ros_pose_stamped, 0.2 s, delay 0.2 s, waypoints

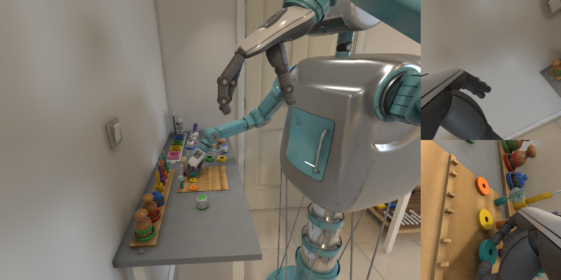R 459 -386 9, 21 -27 -94, 78 62 0, 17, tips 17 24 106, 17 69 108, 7 43 66. L 396 231 491, 0 0 -100, -100 0 0, 96, tips 15 12 123, 21 -106 124, 4 -106 125. Base. Camera 550 569 570, -18 -91 -37, -98 22 -5
right_pose: {position: {x: 0.4595, y: -0.3859, z: 0.0086}, orientation: {x: 0.428, y: 0.887, z: -0.075, w: 0.155}}
right_gripper: {position: 0.0174}
right_thumb: {thumb_x: 0.0171, thumb_y: 0.0239, thumb_z: 0.1062}
right_index: {index_x: 0.0169, index_y: 0.0691, index_z: 0.1078}
right_middle: {middle_x: 0.0065, middle_y: 0.0434, middle_z: 0.0656}
left_pose: {position: {x: 0.3965, y: 0.2306, z: 0.4914}, orientation: {x: 0.707, y: -0.707, z: 0.000, w: 0.000}}
left_gripper: {position: 0.0960}
left_thumb: {thumb_x: 0.0152, thumb_y: 0.0120, thumb_z: 0.1231}
left_index: {index_x: 0.0212, index_y: -0.1057, index_z: 0.1242}
left_middle: {middle_x: 0.0041, middle_y: -0.1062, middle_z: 0.1253}
base: {forward: 0.0000, left: 0.0000, turn_left: 0.000}

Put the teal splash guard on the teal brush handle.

right_pose: {position: {x: 0.4603, y: -0.3876, z: 0.0873}, orientation: {x: 0.427, y: 0.887, z: -0.076, w: 0.157}}
right_gripper: {position: 0.0161}
right_thumb: {thumb_x: 0.0166, thumb_y: 0.0243, thumb_z: 0.1062}
right_index: {index_x: 0.0176, index_y: 0.0655, index_z: 0.1067}
right_middle: {middle_x: 0.0065, middle_y: 0.0438, middle_z: 0.0667}
left_pose: {position: {x: 0.3963, y: 0.2307, z: 0.4914}, orientation: {x: 0.707, y: -0.707, z: 0.000, w: 0.000}}
base: {forward: -0.0001, left: 0.0000, turn_left: 0.000}
